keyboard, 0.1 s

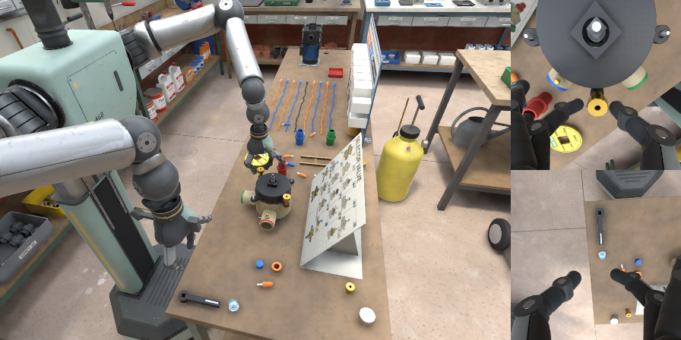R -188 566 373, 1 100 0, 22 0 98, 36, tips 0 -28 145, 23 99 133, 0 26 147, -23 101 131. L -14 701 820, 0 100 0, -90 0 -43, 32, tips 0 26 145, 23 -85 141, 0 -23 147, -23 -87 141. Base. Camera 857, -3 65 76, 100 5 0

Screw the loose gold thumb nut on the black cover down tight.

R> x1 L> r1 s1 q6 z3 index 0 -3 -2 ring 0 -2 -1
